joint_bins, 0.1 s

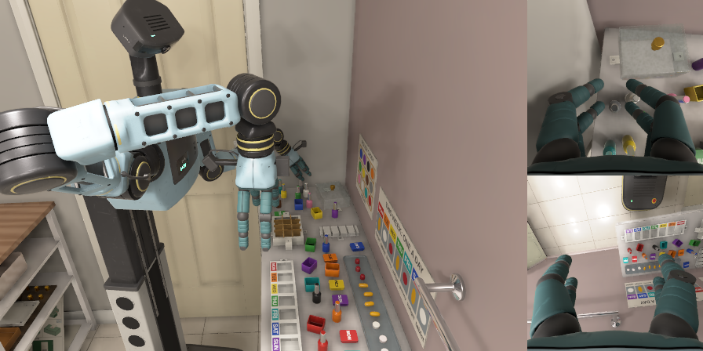R joints -2 122 23 118 -53 91 126, 364 -304 456, 0 0 -100, 0 100 0, 112, tips 19 -66 131, 19 66 131, -19 66 131, -19 -66 131. L joints -7 15 46 95 34 -70 58, 399 569 94, 56 13 -82, 22 -98 0, 29, tips 18 22 131, 19 -23 131, -19 -23 131, -19 23 131. Torso joints 865. Base. Camera 468 -841 831, -15 87 -46, 99 14 -5

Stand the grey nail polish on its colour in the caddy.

128 128 128 128 128 128 128 255 128 128 128 128 128 128 128 128 128 128 128 128 128 127 128 126 128 130 127 51 128 124 128 128 132 128 128 132 128 128 123 128 128 128 128 128
